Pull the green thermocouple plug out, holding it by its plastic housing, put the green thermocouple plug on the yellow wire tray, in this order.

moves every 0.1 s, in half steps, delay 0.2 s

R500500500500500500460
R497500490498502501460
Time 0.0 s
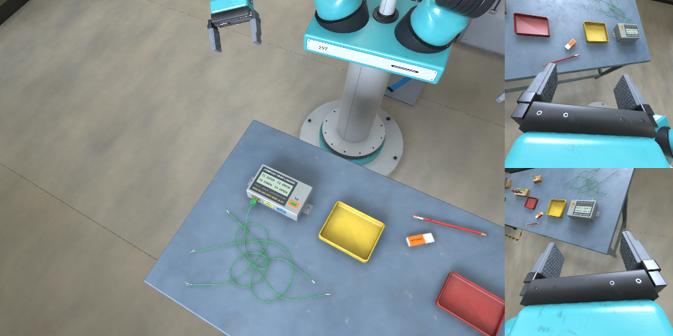C562 R478665424506553416403524508094 L621664360431557455437483576094

R490498474497504502460
R479498450496510505460
R469498428493514508464
R462502413493518508500
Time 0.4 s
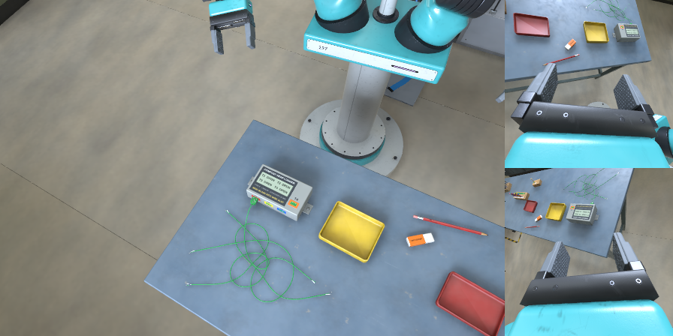C562 R477665420504552415403523510068 L621664360431557455437483576094

R460506405493520508500
R461512403496522509500
R462518404500522509500
R468522408504522507500
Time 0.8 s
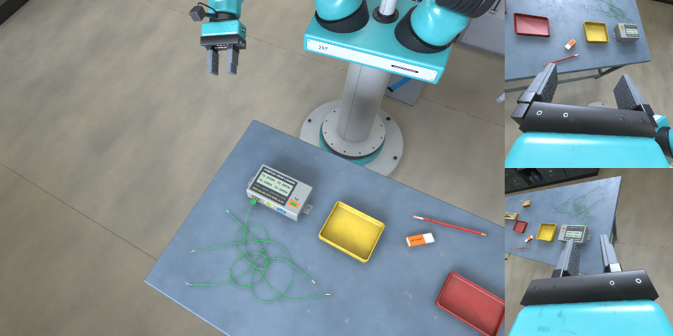C562 R469666401489548413404518522036 L621664360431557455437483576094

R472530406507522505500
R478538409512520505500
R484546410515520503500
R494550416518516499500
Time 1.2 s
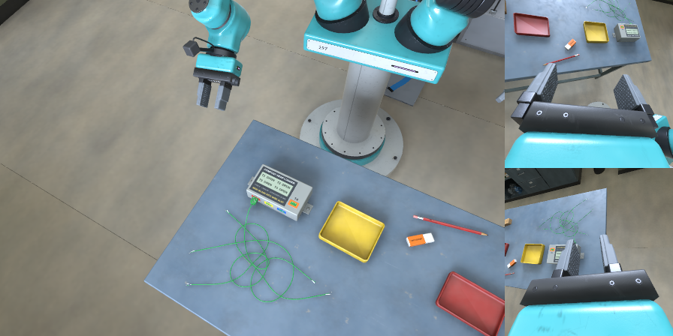C562 R462672381473550418408512538036 L621664360431557455437483576094

R504558417521514497500
R511566422522512494500
R523570427524508493500
R532570434525504491500
